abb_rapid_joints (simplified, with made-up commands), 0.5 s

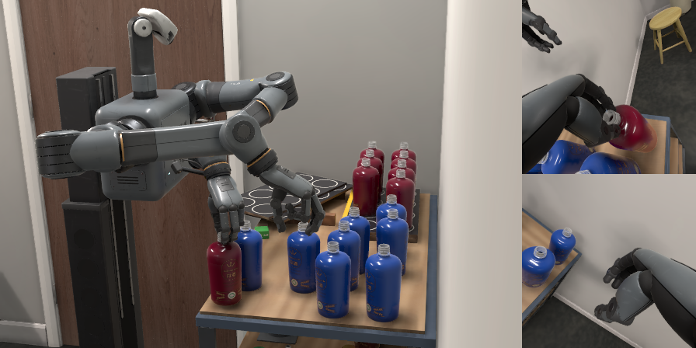R joints -31 101 37 120 84 -58 33, 520 -409 282, 0 0 -100, 100 0 0, 40, tips 17 18 124, 26 75 125, 6 75 124, -13 40 67. L joints 100 18 -88 121 52 -64 86, 319 -243 183, 0 0 -100, -63 77 0, 16, tips 17 -30 123, 25 -65 124, 6 -59 124, -13 -40 62. Torso joints 609. Base. Camera 755 -1728 803, -22 93 -29, 98 22 -3
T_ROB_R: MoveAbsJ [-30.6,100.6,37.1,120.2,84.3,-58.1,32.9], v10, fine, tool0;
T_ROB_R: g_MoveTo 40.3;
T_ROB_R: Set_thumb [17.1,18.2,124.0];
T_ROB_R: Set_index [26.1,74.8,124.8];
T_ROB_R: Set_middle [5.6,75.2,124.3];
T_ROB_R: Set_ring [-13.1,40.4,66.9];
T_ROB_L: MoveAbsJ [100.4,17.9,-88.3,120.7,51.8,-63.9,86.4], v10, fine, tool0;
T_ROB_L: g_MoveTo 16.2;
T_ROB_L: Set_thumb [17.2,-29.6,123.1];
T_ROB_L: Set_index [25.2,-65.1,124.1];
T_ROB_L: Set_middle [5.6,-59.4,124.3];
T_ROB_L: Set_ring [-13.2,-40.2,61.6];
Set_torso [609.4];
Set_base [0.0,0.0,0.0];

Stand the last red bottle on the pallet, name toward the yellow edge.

T_ROB_R: MoveAbsJ [-30.6,100.6,37.1,120.2,84.3,-58.2,32.8], v10, fine, tool0;
T_ROB_R: Set_thumb [17.2,18.0,124.0];
T_ROB_R: Set_index [26.2,75.0,124.8];
T_ROB_R: Set_middle [5.6,75.6,124.6];
T_ROB_R: Set_ring [-13.1,40.2,67.4];
T_ROB_L: MoveAbsJ [102.6,19.1,-85.5,121.3,55.8,-64.6,85.1], v50, fine, tool0;
T_ROB_L: g_MoveTo 0.8;
T_ROB_L: Set_thumb [19.2,-53.2,114.6];
T_ROB_L: Set_index [24.2,-53.6,120.7];
T_ROB_L: Set_middle [5.6,-47.0,118.7];
T_ROB_L: Set_ring [-13.2,-40.8,58.1];
